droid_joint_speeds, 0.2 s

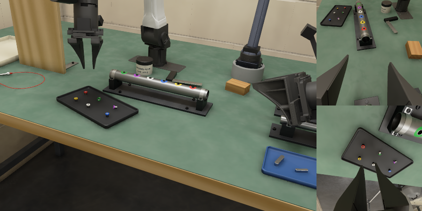R joints -6 7 104 57 81 -38, 380 -333 890, 23 14 -96, -55 84 -1, 22. L joints 9 4 136 33 27 85, 285 92 909, -8 -89 -45, -96 18 -19, 75. Camera 977 175 1189, -79 -40 -47, -47 88 4

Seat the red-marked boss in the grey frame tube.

[-0.01, 0.18, 0.00, -0.10, -0.04, -0.14, 0.70, 0.00, 0.00, 0.00, 0.00, 0.00, 0.00, 0.00]
